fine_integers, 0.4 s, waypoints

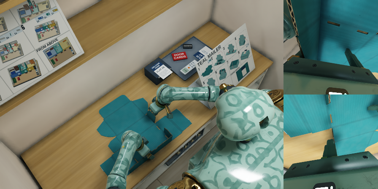R 493 -77 67, 22 14 -97, 3 99 15, 0. L 394 90 18, -4 -31 -95, 100 -5 -3, 100. Base. Camera -65 445 1365, 44 -35 -83, -67 -74 -5
49318,-7687,6679,740,29136,2097,0,39399,9024,1824,21066,20171,-3661,9951,0,0,0

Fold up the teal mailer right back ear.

49873,-1742,3743,177,27550,3767,0,39199,9117,532,21290,20430,-4192,9999,4,-24,-7
